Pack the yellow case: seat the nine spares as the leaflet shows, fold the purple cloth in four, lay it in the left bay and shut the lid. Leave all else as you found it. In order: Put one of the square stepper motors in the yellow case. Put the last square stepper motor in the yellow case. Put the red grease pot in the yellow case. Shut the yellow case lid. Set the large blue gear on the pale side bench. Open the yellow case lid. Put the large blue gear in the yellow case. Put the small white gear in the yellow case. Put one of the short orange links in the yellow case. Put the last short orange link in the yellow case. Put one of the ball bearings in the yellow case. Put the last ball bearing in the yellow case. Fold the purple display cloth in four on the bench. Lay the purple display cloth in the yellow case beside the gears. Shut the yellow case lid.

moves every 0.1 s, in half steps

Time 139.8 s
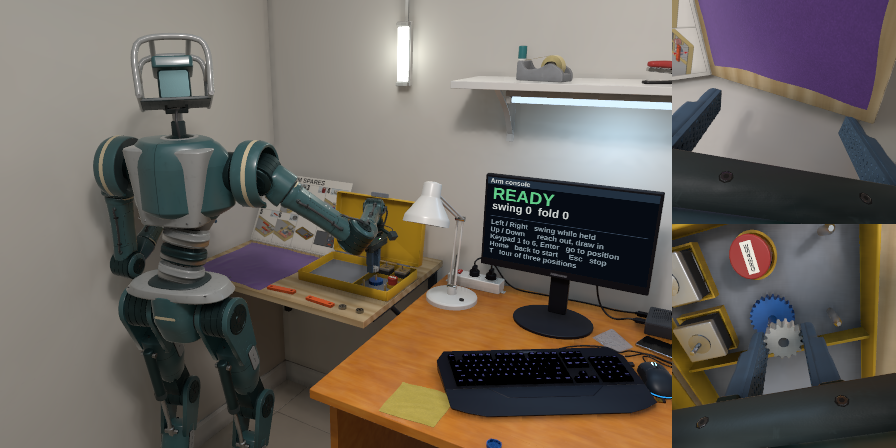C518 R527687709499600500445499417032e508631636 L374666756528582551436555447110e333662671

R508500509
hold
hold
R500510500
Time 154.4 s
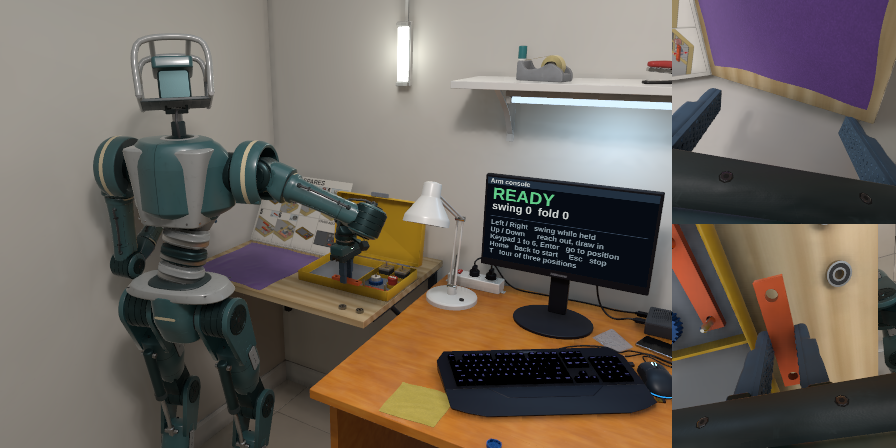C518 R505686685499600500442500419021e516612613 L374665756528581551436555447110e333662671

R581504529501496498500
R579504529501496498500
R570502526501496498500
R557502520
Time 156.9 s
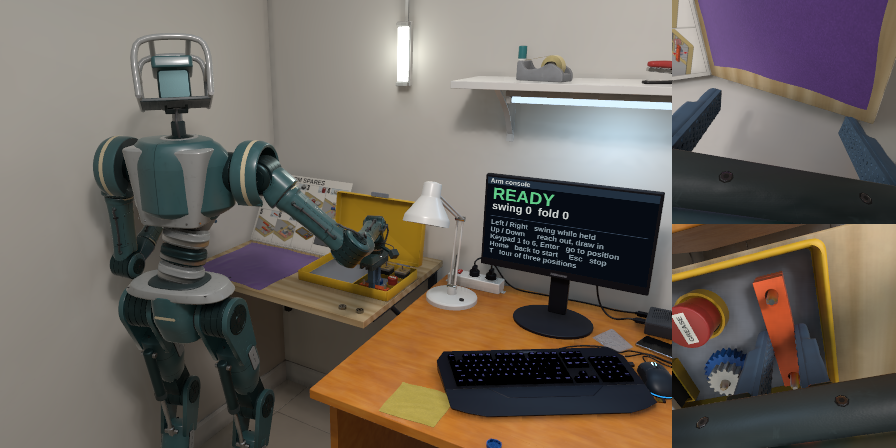C518 R526697692500600499445499417021e503636621 L374666756528582551436555447110e333662671

Re446558520
R505498505e444554528
Re443548534
R504496507e442542537
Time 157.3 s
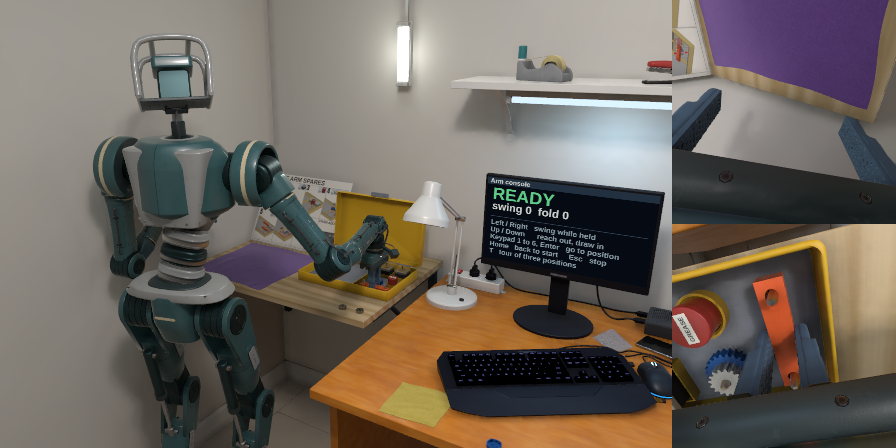C518 R526697692499600499445499417021e491648627 L374665756528581551436555447110e333662671

Re442538542
Re446532543
R505498505e467518530
hold
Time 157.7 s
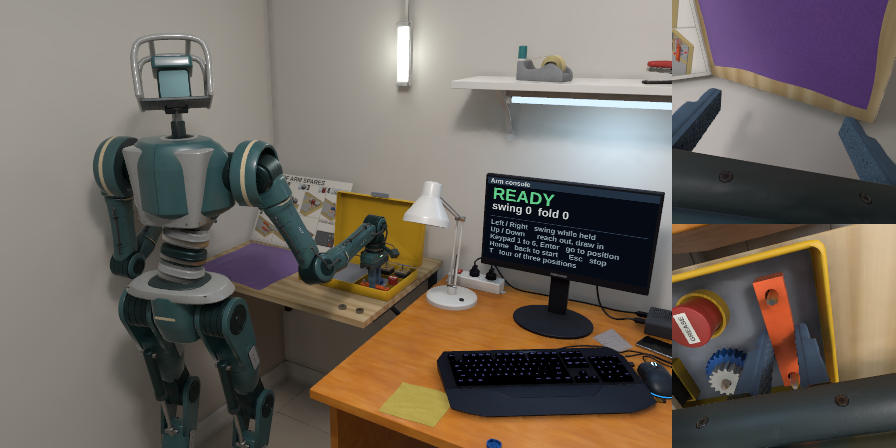C518 R526697692499600499445498417021e481654635 L374666756528581551436555447110e333662671

hold
R504498507502500499510
R504498507502500499508
hold
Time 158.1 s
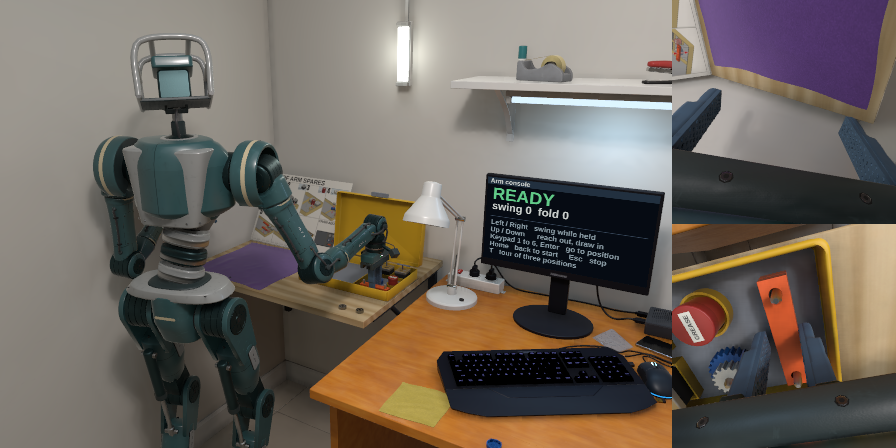C518 R526697693499600500445499417029e480654635 L374666756528581551436555447110e333662671

hold
hold
R500482500
R500456500
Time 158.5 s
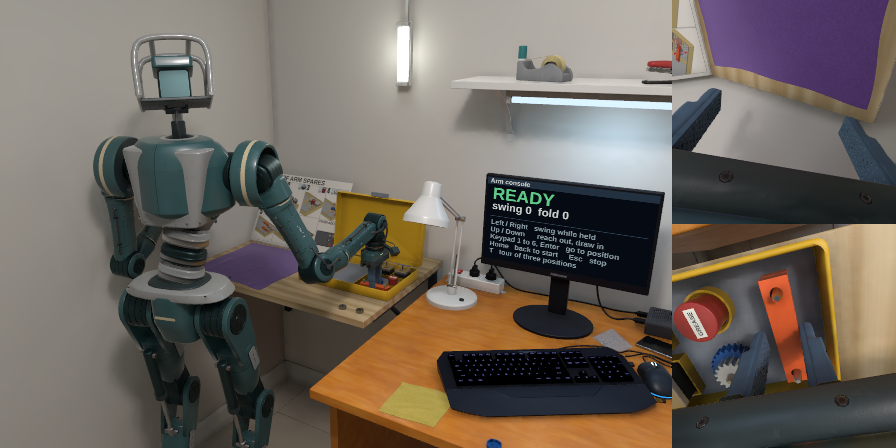C518 R526694693499600500445500417029e481654635 L374666756528582551436555447110e333662671

R494442484
R484440462
R471460434e494500432
R462488408e497488385
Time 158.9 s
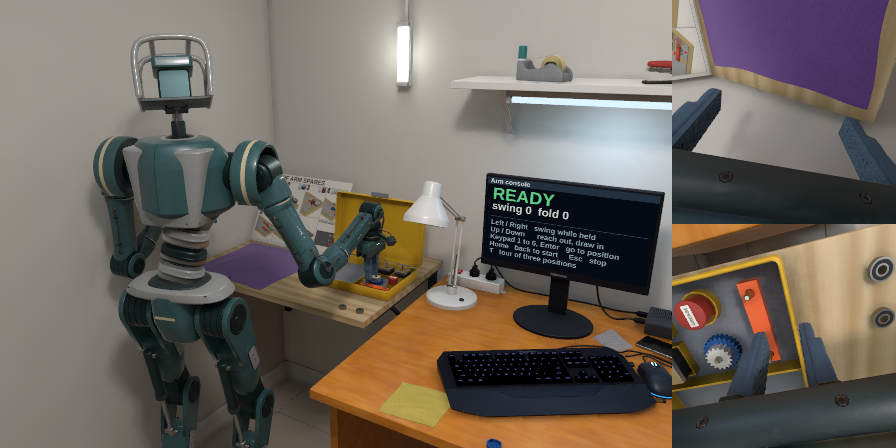C518 R522683682500600500445500417029e481654628 L374666756528582551436555447110e333662671

R455506394e500470354
R454508393e497450349
R459506409e496442374
R468504431e492450410
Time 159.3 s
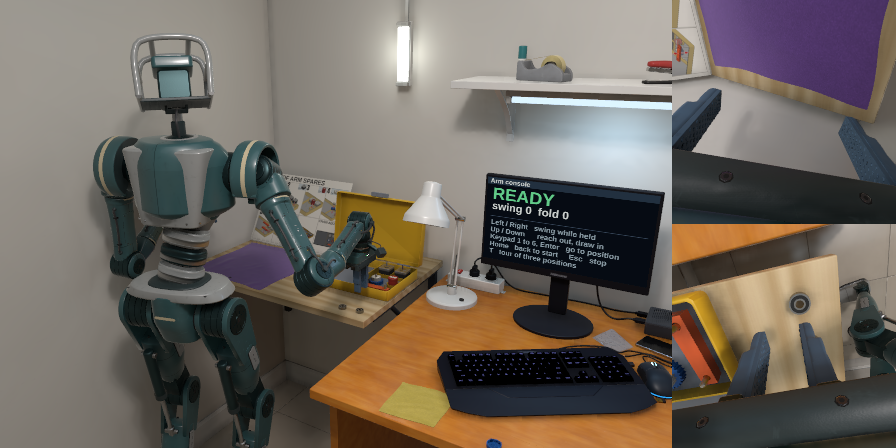C518 R513684661501600500444501417029e480644597 L374665756528581551436555447110e333662671

R482504462e491474452
R494502486
hold
hold
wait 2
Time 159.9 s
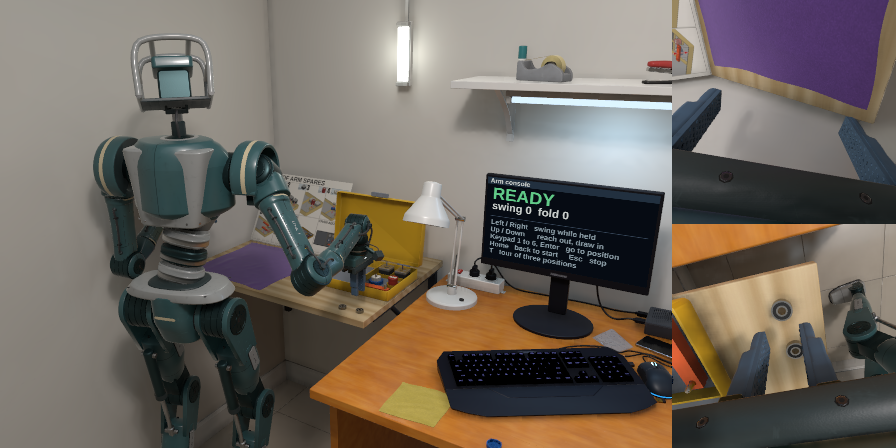C518 R512685658500600500444500417029e479641591 L374665756528581551436555447110e333662671

R502516501500500500511
R502532501
R502542499
R504542499
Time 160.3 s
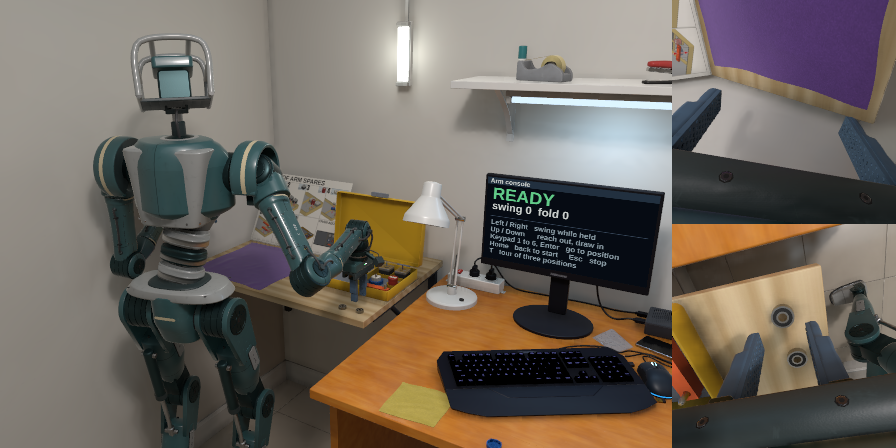C518 R512691658500600500444500417040e478642591 L374665756528581551436555447110e333662671

R502544501
R502544501
R500534500
R500522500
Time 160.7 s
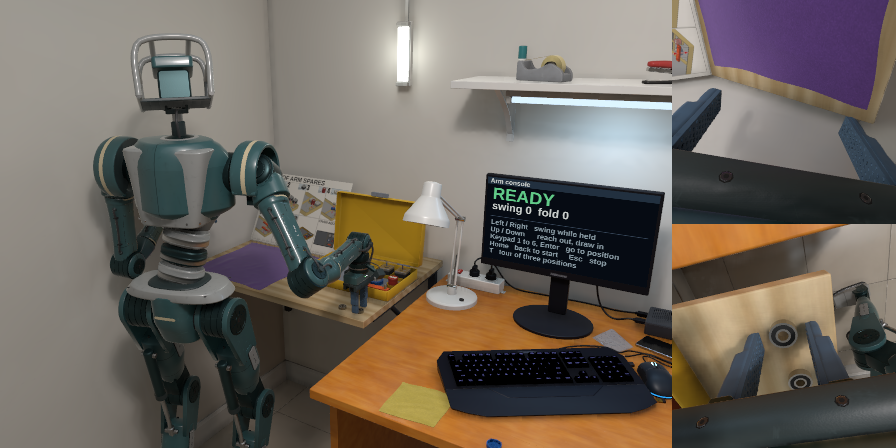C518 R512700657500600500444500417040e477643592 L374666756528581551436555447110e333662671

hold
R500504500
hold
R500500500
R500500500500500500474
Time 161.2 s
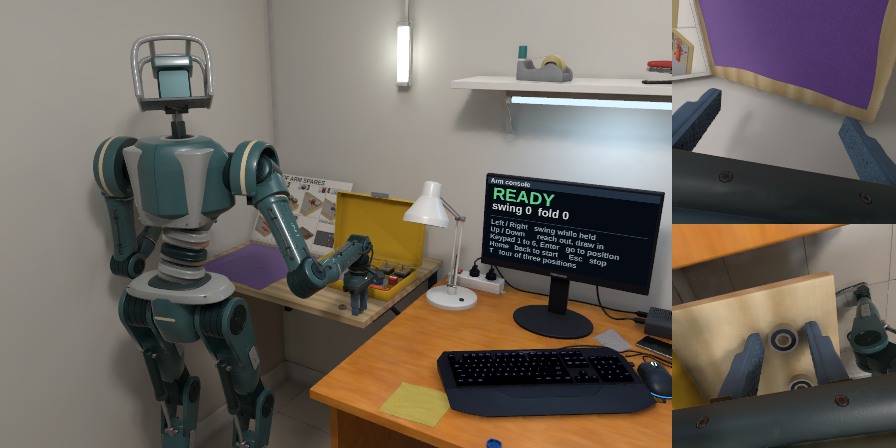C518 R512701657500600500444500417040e476643592 L374666756528581551436555447110e333662671

hold
hold
hold
hold
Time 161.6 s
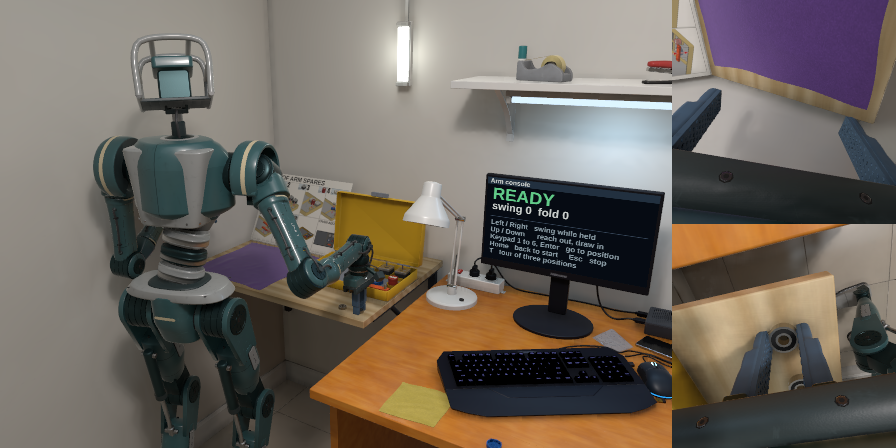C518 R512701658500600500444500417024e476643592 L374666756528582551436555447110e333662671

hold
R500496500
R500474500e502500501
R501450502e508496500
R506434508e521492506
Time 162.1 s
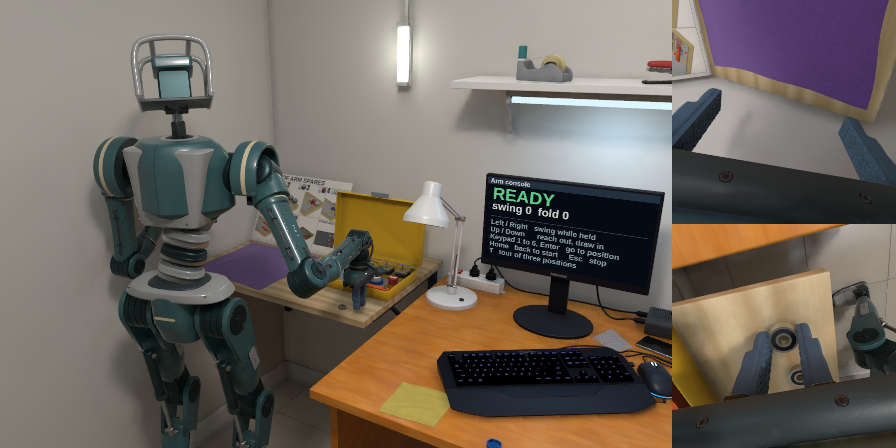C518 R512695658500600500444500417024e477643592 L374666756528582551436555447110e333662671

R515432519e532492518
R530456540e545498540
R544484558e552502558
R550498566e552502567
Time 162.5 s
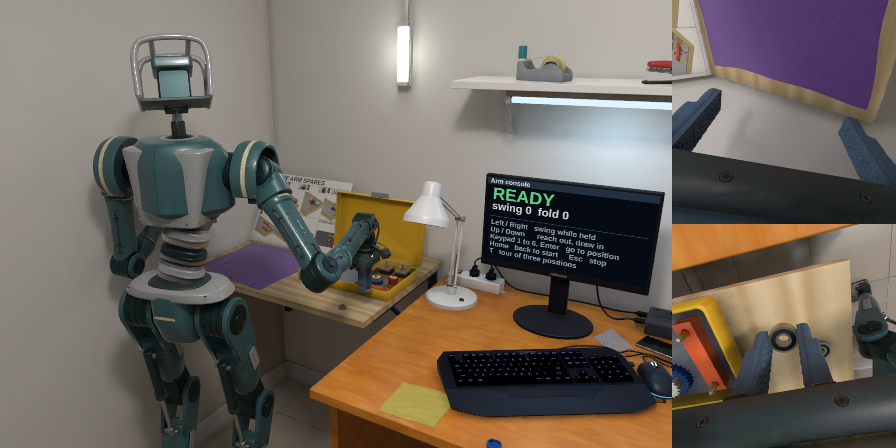C518 R519686666500600500444500417024e486642600 L374665756528581551436555447110e333662671

R552502567500500500500e547500568
R552504567e542498570
R550502564e537496569
R544502556
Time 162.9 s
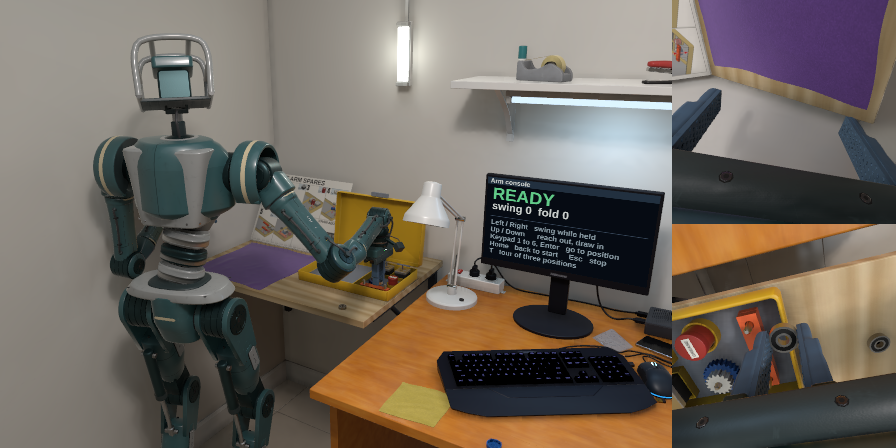C518 R530686681499600499445499417024e496641615 L374666756528582551436555447110e333662671

R535502545
R520500526
R506500508
hold
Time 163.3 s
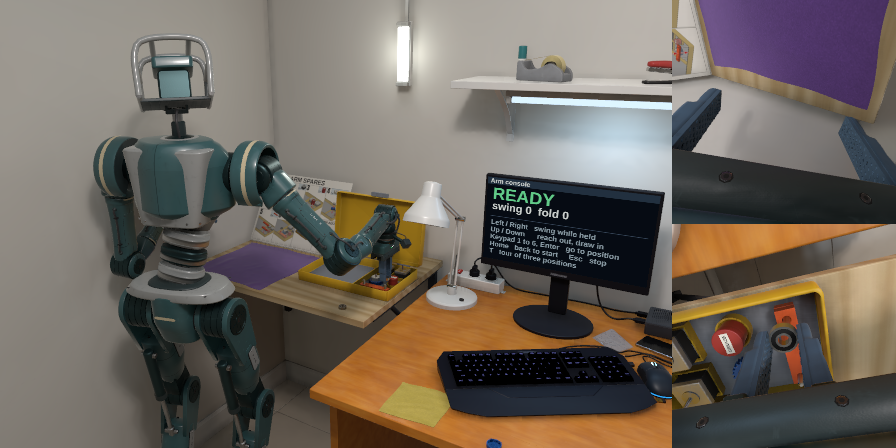C518 R535687687500600500445500417024e499641622 L374665756528581551436555447110e333662671

hold
hold
hold
R498510499
R499520498
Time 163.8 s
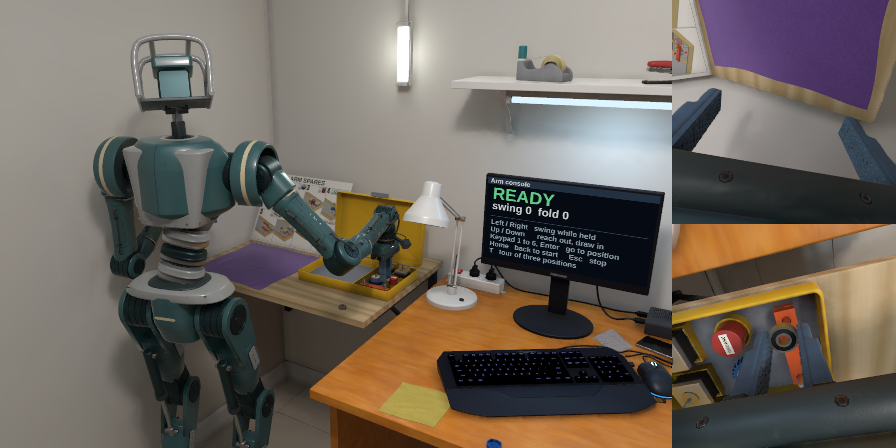C518 R534688687500600500445500417024e499641622 L374665756528581551436555447110e333662671

R501522498
R501522498
R500524500
R500526500
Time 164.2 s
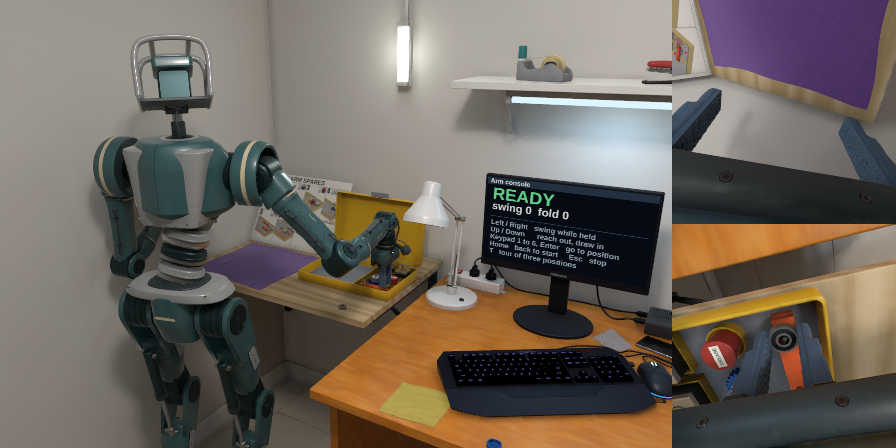C518 R534693687500600500445500417024e498642622 L374665756528581551436555447110e333662671

R500516500
hold
R500502500
hold
R500502500500500500510
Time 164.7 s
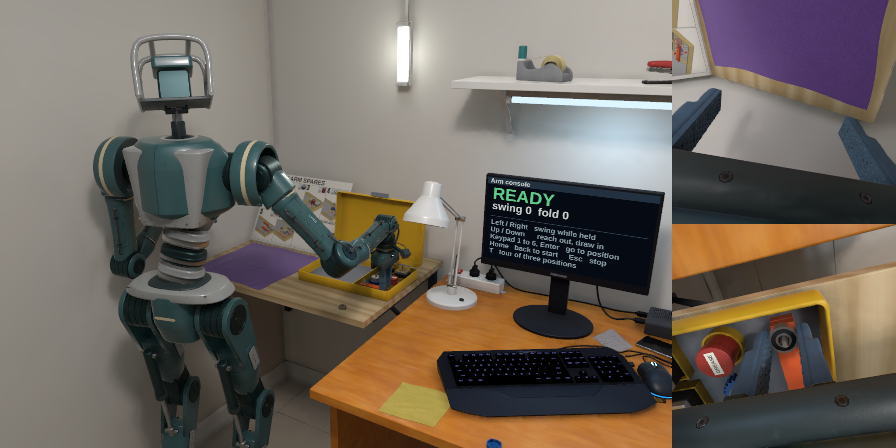C518 R534695687500600500445500417024e497642622 L374666756528581551436555447110e333662671

R500502500500500500509
hold
hold
R500496500
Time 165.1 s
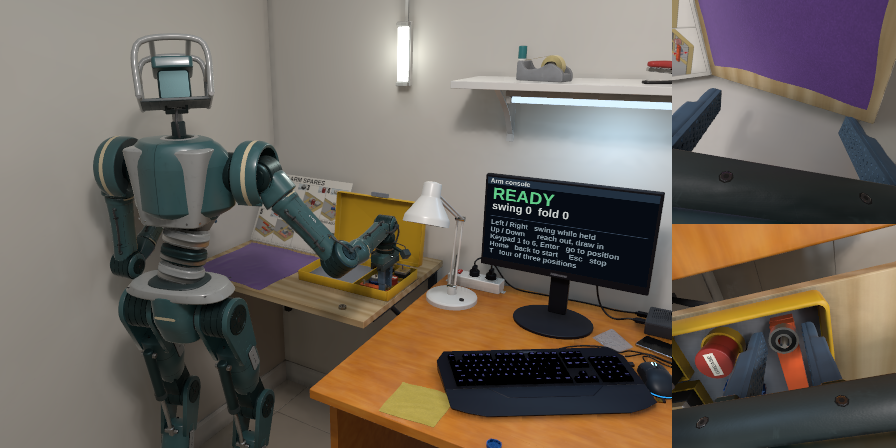C518 R534695687500600500445500417033e497642622 L374666756528582551436555447110e333662671

R500474500
R495452496
R468448482
R440458464e488494447
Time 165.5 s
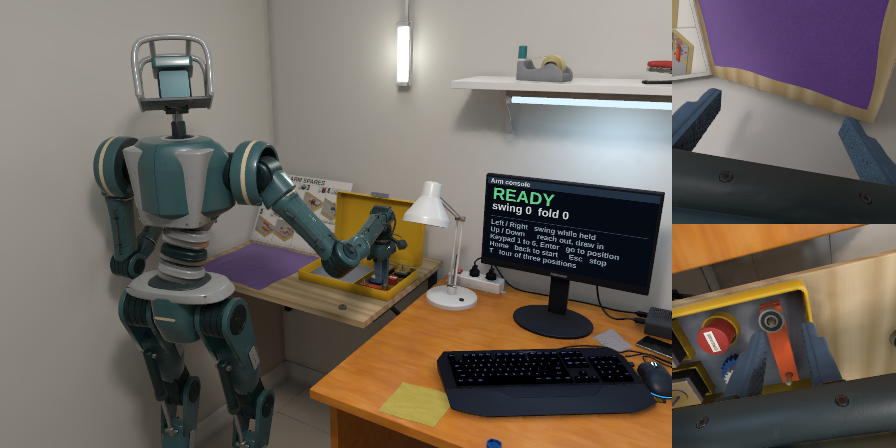C518 R530686684500600500445500417033e498641619 L374666756528582551436555447110e333662671

R417478449e479494427
R402498441
R397508439
R400506442499500502500
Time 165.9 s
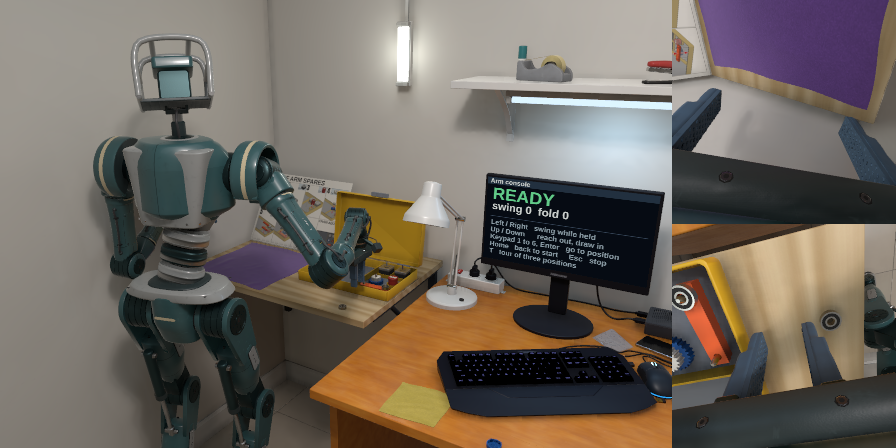C518 R509684671501600500445501417033e490641602 L374666756528581551436555447110e333662671

R418506452
R441504465
R470502481
hold
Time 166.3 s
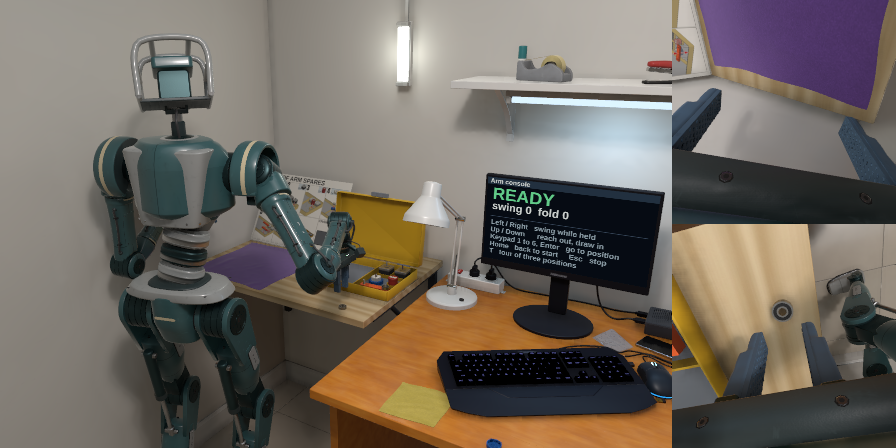C518 R499685665501600500444500417033e482641593 L374665756528581551436555447110e333662671

hold
hold
R500524500500500500507
R502548501e485508500
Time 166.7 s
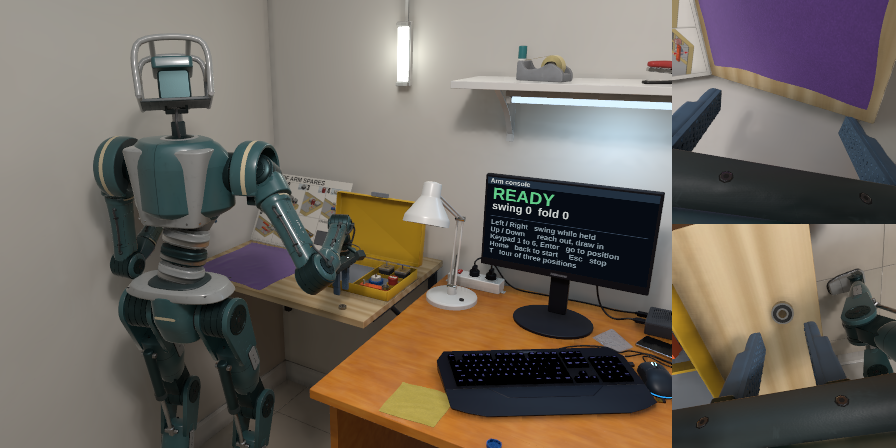C518 R499689665500600500444500417041e482641593 L374665756528581551436555447110e333662671

R504560501e482512503
R501560502
R500548500
R500532500
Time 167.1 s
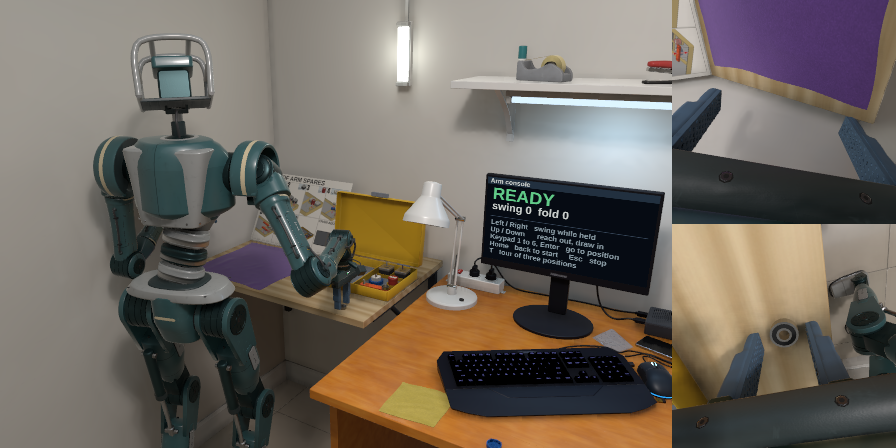C518 R499700665500600500445500417040e479643593 L374666756528582551436555447110e333662671

R500516500
hold
hold
R500502500500500500473
hold
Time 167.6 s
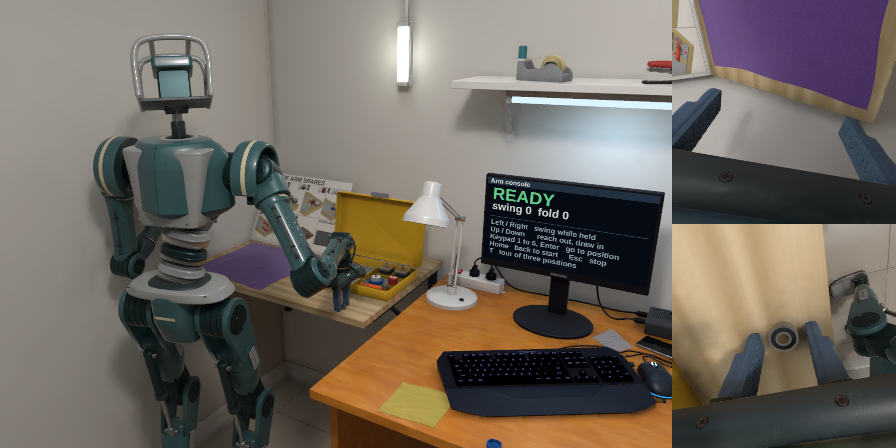C518 R499701665500600500445500417035e478643594 L374666756528581551436555447110e333662671

hold
R502502501
hold
hold
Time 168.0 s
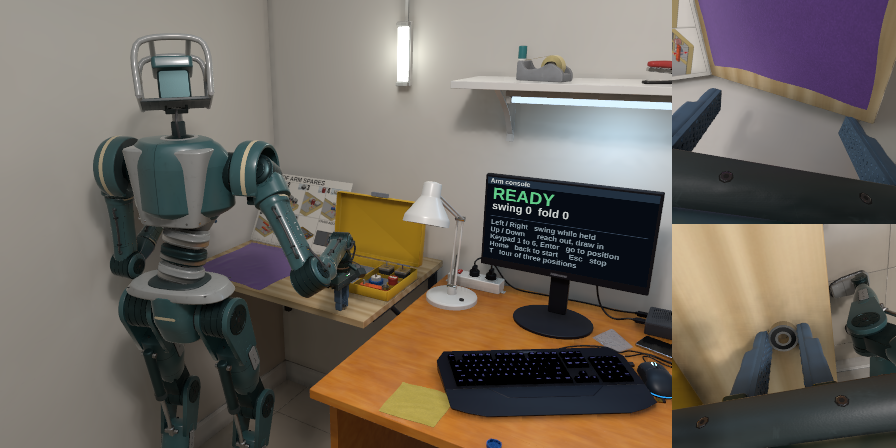C518 R499701665500600500445500417025e478643593 L374666756528581551436555447110e333662671

R502488501
R502462501
R503440503
R507430512
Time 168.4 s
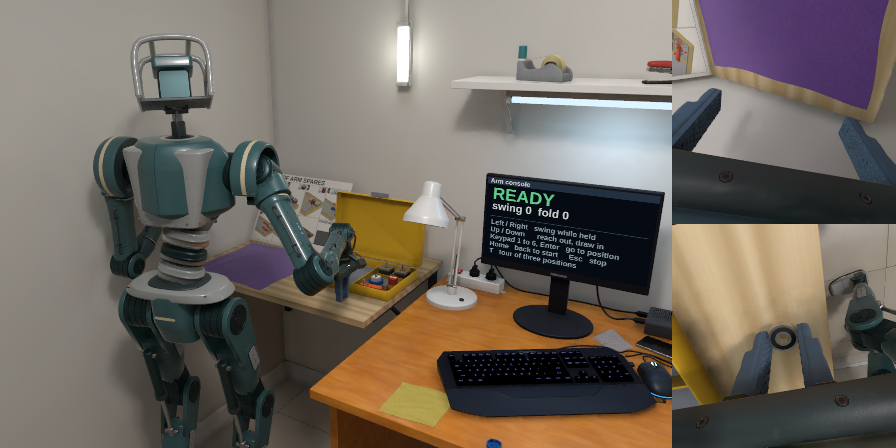C518 R500692666500600500445500417025e480642593 L374665756528581551436555447110e333662671

R520442533e531504538
R532472555
R540494570
R543502575
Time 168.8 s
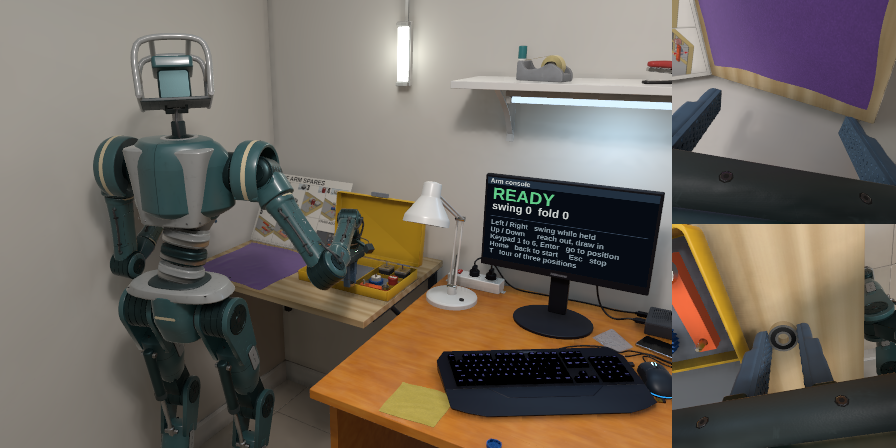C518 R507686679500600500445499417025e488643605 L374666756528582551436555447110e333662671

R541504574
R542504572
R539504567e517504571
R535504560
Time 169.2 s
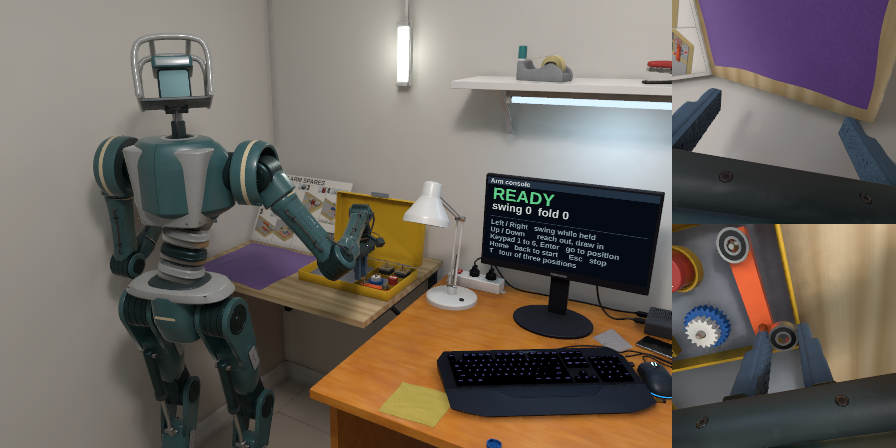C518 R515687694499600500445499417025e495644621 L374665756528582551436555447110e333662671

R523502542
hold
hold
hold
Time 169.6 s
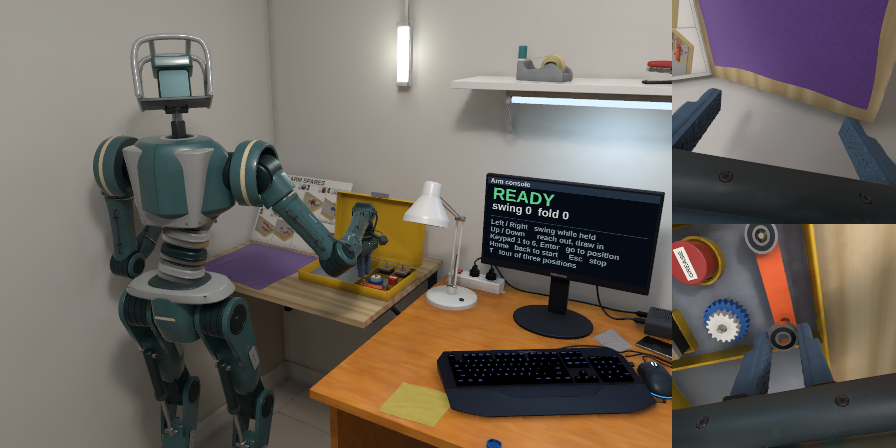C518 R518687698500600500445500417025e496644627 L374666756528581551436555447110e333662671

R500502500
R499506502
R498514501
R496518501
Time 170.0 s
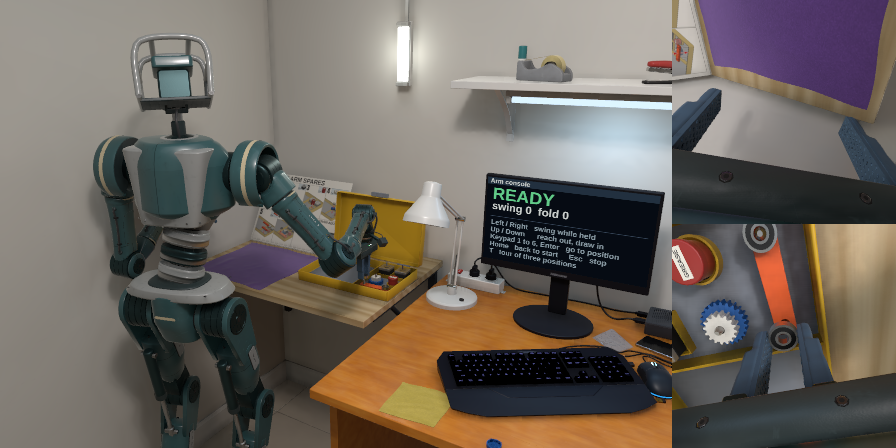C518 R517690698500600500445500417025e496644627 L374666756528582551436555447110e333662671

R498520499
R500520500
R500524500
R500520500
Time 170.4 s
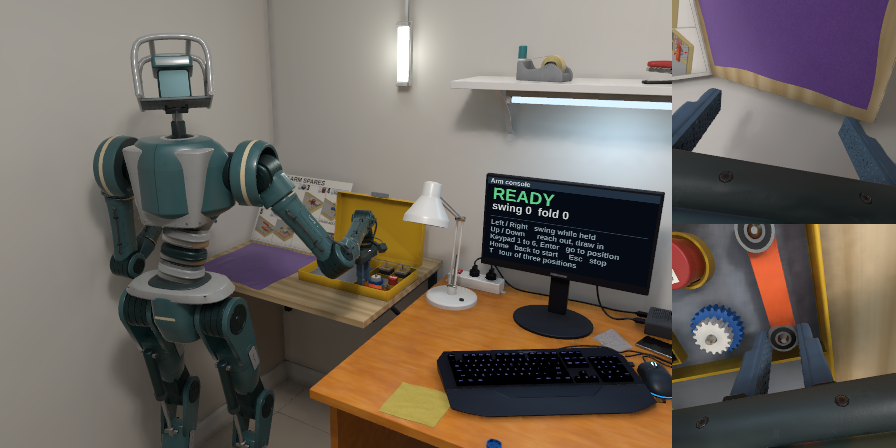C518 R517694698500600500445500417025e494645627 L374666756528582551436555447110e333662671

R500510500
hold
hold
R500504500500500500510 L500500500500500500460
R500504500500500500508 L500500500500500500460
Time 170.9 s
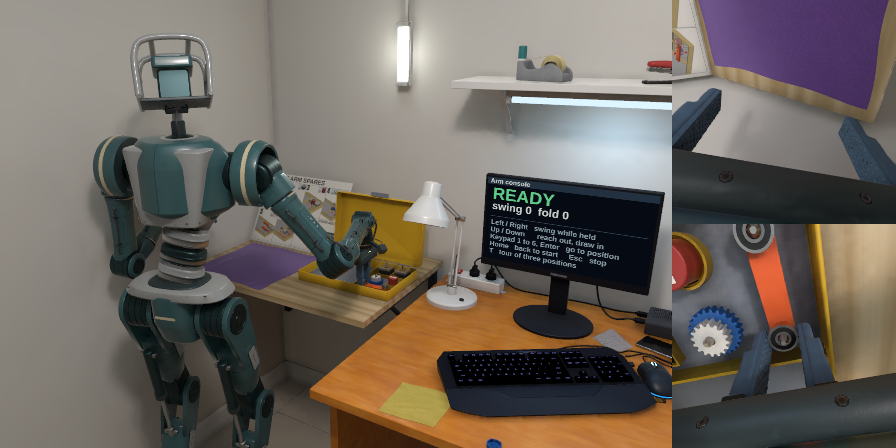C518 R517695698500600500445500417031e494645627 L374666756528581551436555447107e333662671

L500500500500500500460
R500498500 L500500500500500500460
L500500500500500500461
hold
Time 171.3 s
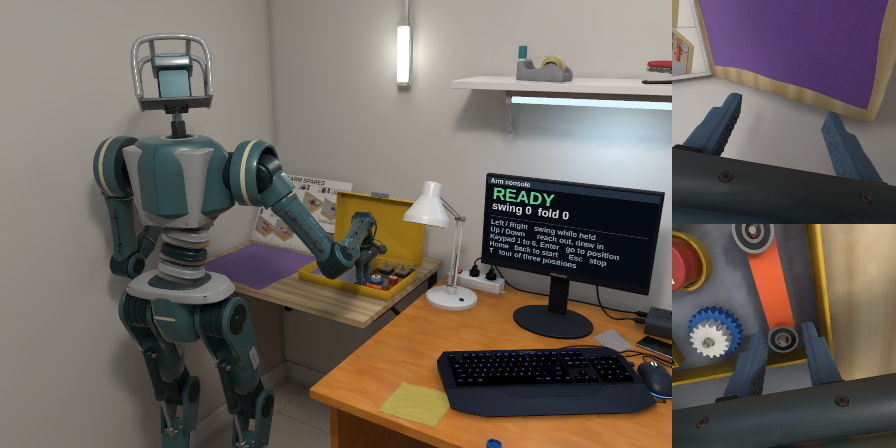C518 R517695698500600500445500417033e494645627 L374666756528581551436555447071e333662671

hold
hold
hold
hold
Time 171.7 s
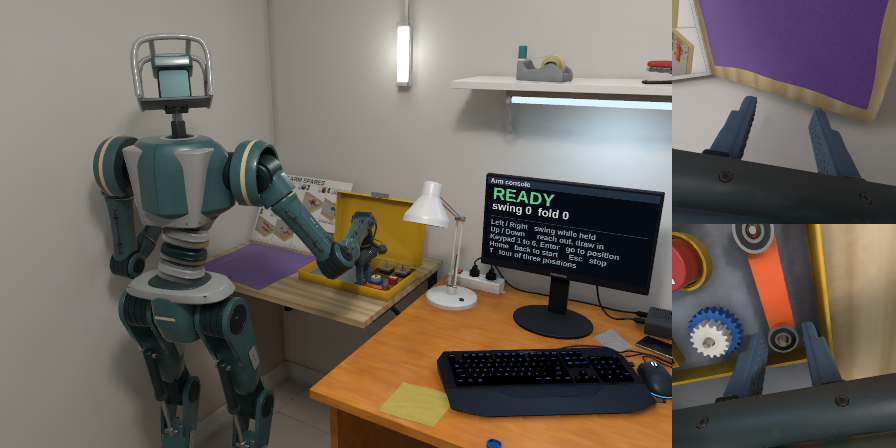C518 R517695698500600500445500417033e494645627 L374666756528581551436555447050e333662671

R500486500 L503502503498500501500
R499460502 L506506508495498503500
R482446513 L512514516490496506500
R451452532 L516520525488494507500
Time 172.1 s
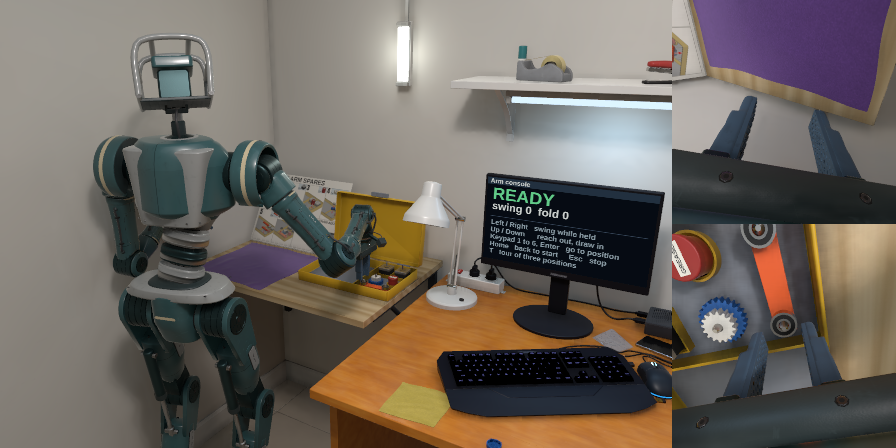C518 R516688699500600500445500417033e496644628 L375667758525584548435552444050e335662674

R424470549501502502500e497504539 L520526531483492510500
R408490559e504498545 L524528534478492510500
R401504563501500502500e491506554 L527530537478492512500
R400506565501500504500 L526530539478492512500
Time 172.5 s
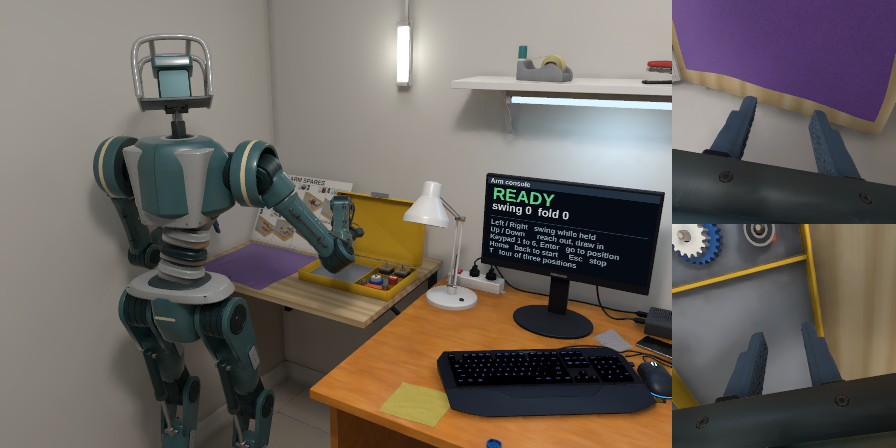C518 R497684711499600501444500417033e494645638 L380673766515592536436537433050e343659687

R398504567503502505500 L527530537478490512500
R400504567 L527530537478490512500
R400506567501500502500 L527528537478492512500
R399506569503500503500 L527528537480492511500
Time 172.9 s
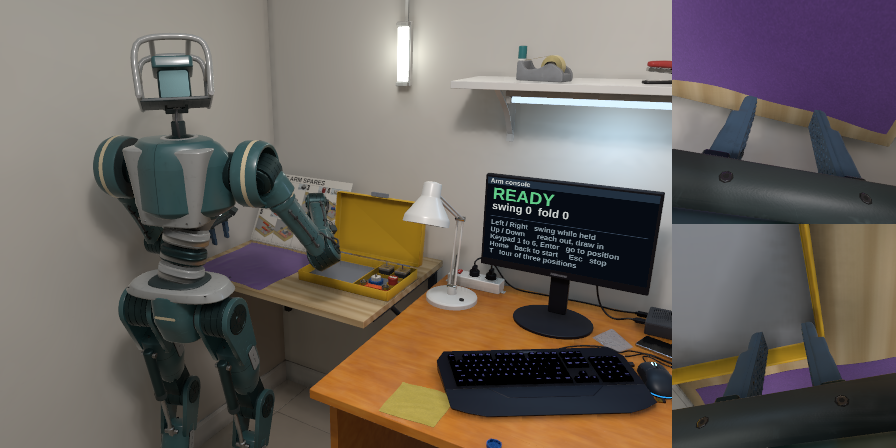C518 R474685726497600502444500417033e484649653 L386680774504598520438518423050e352653700

R400504567503502503500 L526528534480492511500
R400504567 L523524529483492510500
R410504560501500502500 L516518523486494506500
R431502545503500503500 L512512516490496506500
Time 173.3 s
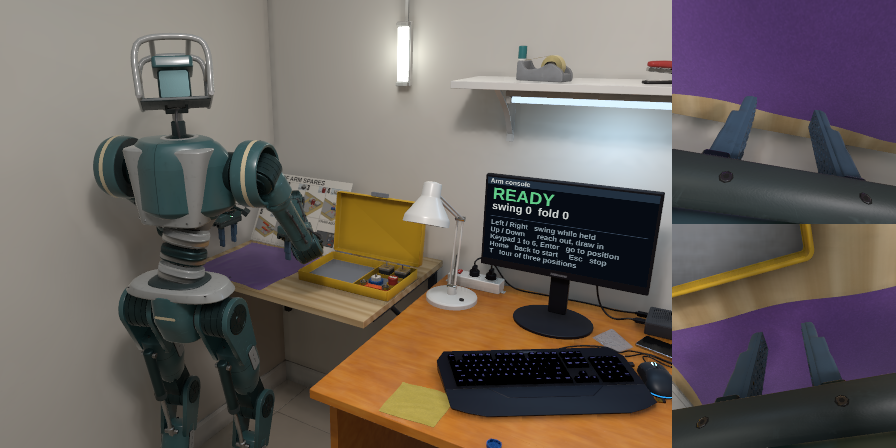C518 R452686741495600503443499418033e471649668 L390686781496600506442503418050e360644712

R456500529 L508506509495498503500
R482500512
hold
hold
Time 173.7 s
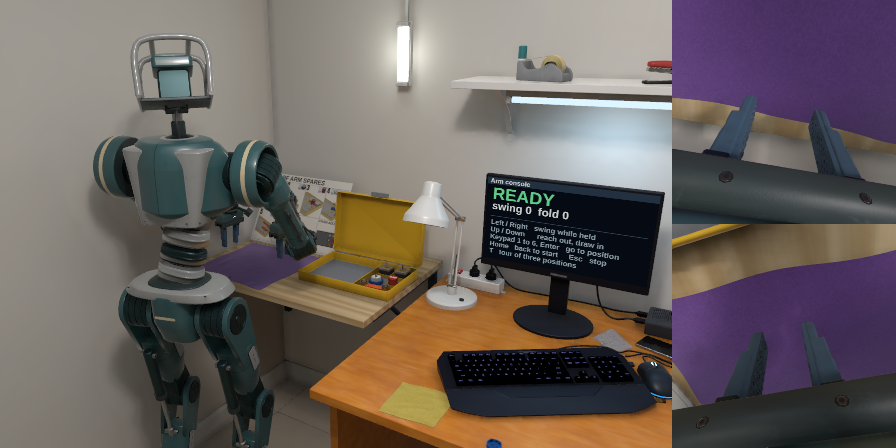C518 R447686744494600504443500418033e468649671 L391687782495600504443500418050e361641714

R500500500
R500504500500500500517 L499504502
R501522498 L499520502
R501540496500502500500 L499536504500502500500
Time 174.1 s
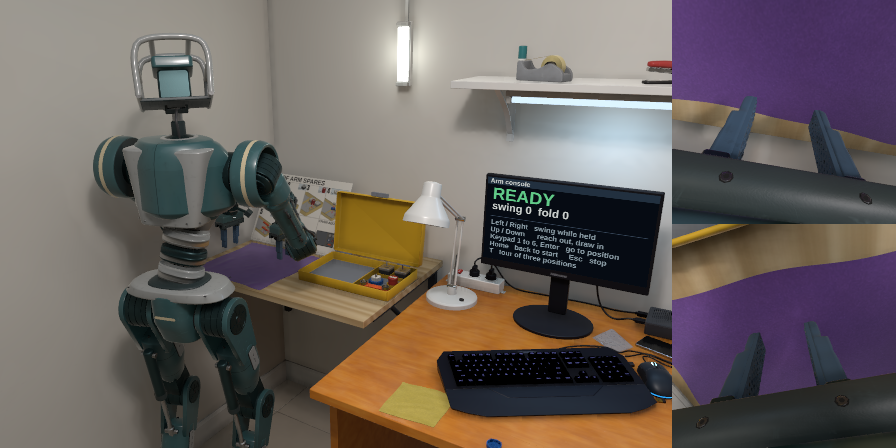C518 R447688744494600504443500418042e468649671 L391688783495600504443500418050e361642714

R501550496 L497548503
R499550496500502500500 L497548503500502500500
R499540498500502500500 L498536501
R500528500 L500524500
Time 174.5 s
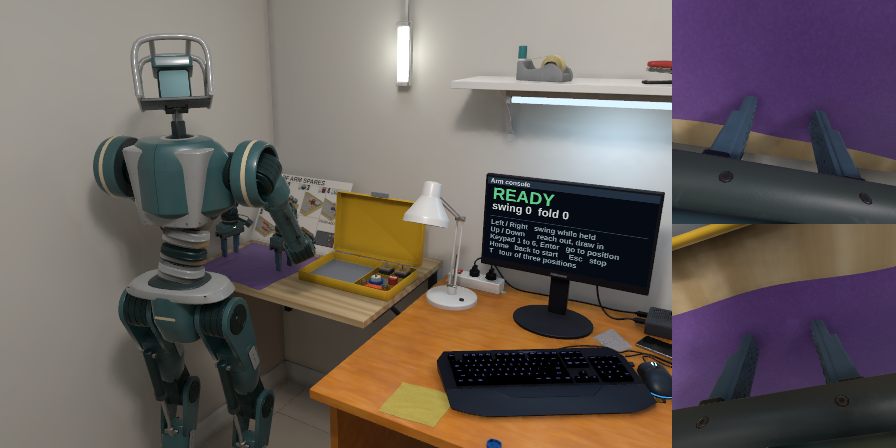C518 R447699743494600504442500419050e467651668 L391698783494600504442500419050e361641714

R500522500 L500520500
R500518500 L502518501
R500516500
hold
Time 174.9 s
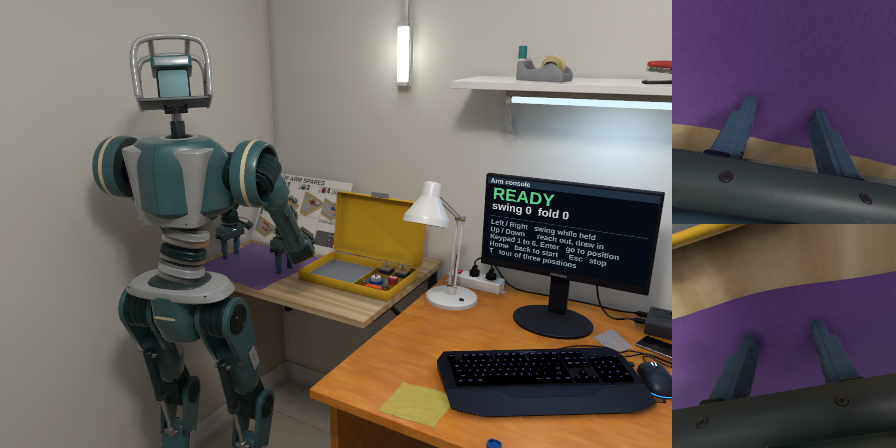C518 R447701743494600504442500419050e466651668 L391700784495600505442501419049e361641714

hold
hold
L499514498500500500500
hold
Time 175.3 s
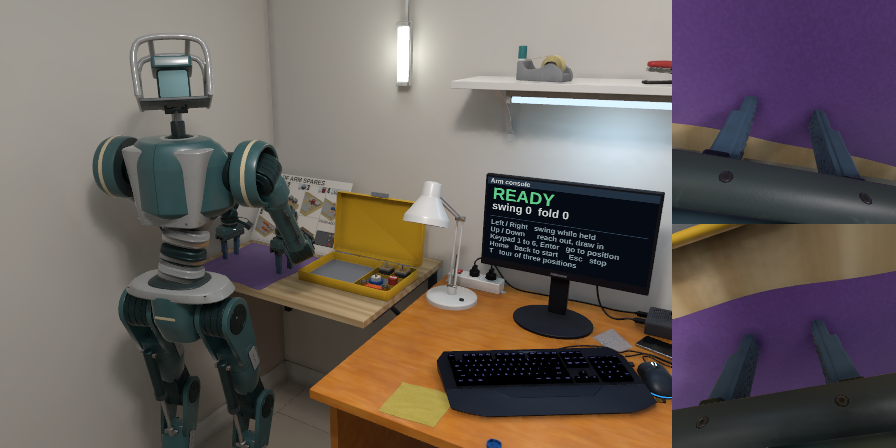C518 R447701743494600504442500419050e466651668 L391700784496600506442502419050e360642714

hold
R500516500500500500495 L501512498499500502495
hold
R501516498502502501495 L501512498500500500495
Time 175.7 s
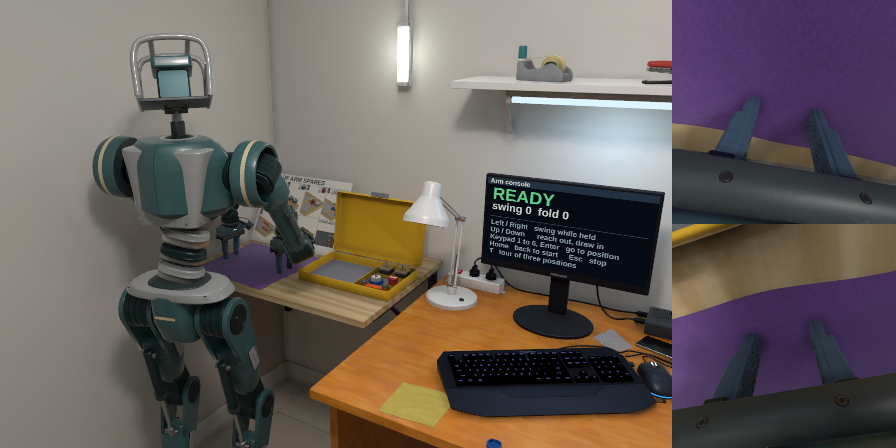C518 R447701744494600504442500419042e466651669 L391700784495600506442502419045e361642714

L498512499498500499495
R502516499500500500495
L498512499500500500495
R502516501501500498495
